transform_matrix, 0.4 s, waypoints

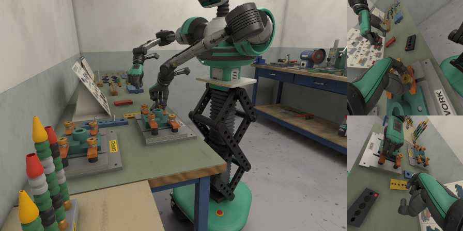R 380 -239 130, 0 1 -100, 64 76 1, 19, tips 16 23 107, 17 71 108, 6 44 74, -10 40 66, -22 39 59. L 366 -15 83, 1 1 -100, 6 100 1, 22, tips 15 -28 124, 24 -65 125, 6 -65 125, -10 -43 56, -22 -41 51. Base. Camera 846 840 381, -51 -79 -33, -84 54 -1
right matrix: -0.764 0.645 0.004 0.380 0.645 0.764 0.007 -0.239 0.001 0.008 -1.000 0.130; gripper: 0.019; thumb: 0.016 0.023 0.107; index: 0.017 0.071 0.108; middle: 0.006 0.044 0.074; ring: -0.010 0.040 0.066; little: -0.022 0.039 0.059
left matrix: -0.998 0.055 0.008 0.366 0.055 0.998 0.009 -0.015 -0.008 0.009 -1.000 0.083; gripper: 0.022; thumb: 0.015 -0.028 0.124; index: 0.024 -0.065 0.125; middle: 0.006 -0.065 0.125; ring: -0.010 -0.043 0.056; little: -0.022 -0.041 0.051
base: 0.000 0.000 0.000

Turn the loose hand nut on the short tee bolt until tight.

right matrix: -0.764 0.645 0.005 0.380 0.645 0.764 0.008 -0.240 0.001 0.010 -1.000 0.130; thumb: 0.016 0.022 0.107; index: 0.016 0.071 0.108; ring: -0.010 0.040 0.065; little: -0.022 0.039 0.060
left matrix: -0.700 0.715 0.005 0.365 0.715 0.700 0.006 -0.014 0.001 0.008 -1.000 0.083; gripper: 0.007; thumb: 0.013 -0.041 0.121; index: 0.023 -0.059 0.124; middle: 0.006 -0.060 0.124; little: -0.022 -0.042 0.051
